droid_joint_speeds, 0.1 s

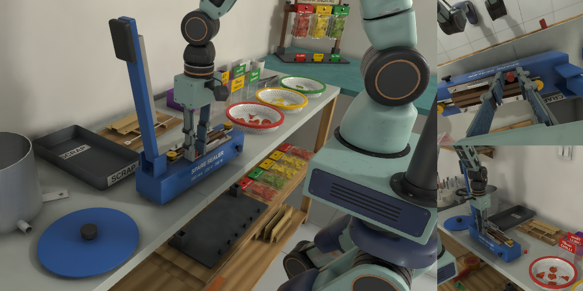R joints -20 22 1 127 0 31 24, 378 136 880, -1 0 -100, 5 100 0, 28. Torso joints 345. Base. Camera -65 735 1307, 47 -74 -49, -82 -57 7

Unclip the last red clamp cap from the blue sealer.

[-0.02, 0.01, -0.02, 0.00, -0.02, -0.03, 0.03, 0.80, 0.000, 0.000, 0.000, 0.00]
